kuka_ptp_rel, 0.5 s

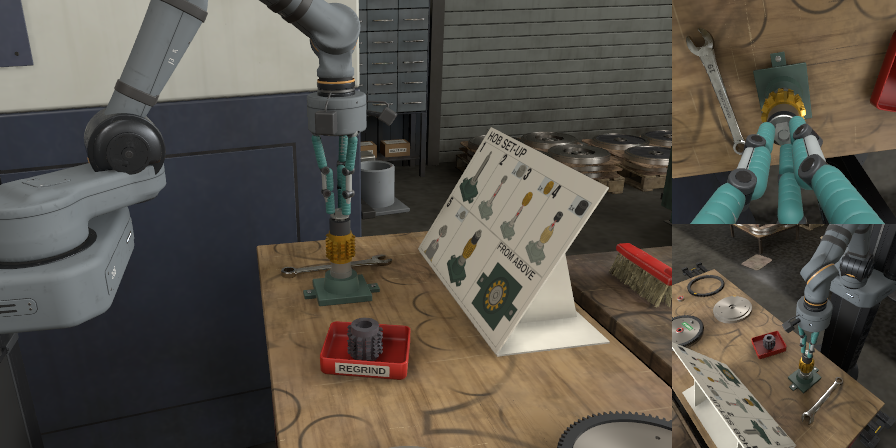R joints -44 29 22 105 -17 62 145, 508 203 176, 1 0 -100, 56 -83 0, 18. Torso joints 791. Base. Camera 352 -817 538, 13 92 -36, 99 -15 -2

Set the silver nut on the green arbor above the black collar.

PTP_REL {A1 -0.02, A2 0.06, A3 -0.18, A4 0.15, A5 -0.03, A6 -0.01, A7 -0.13}
GRIP(29.7)
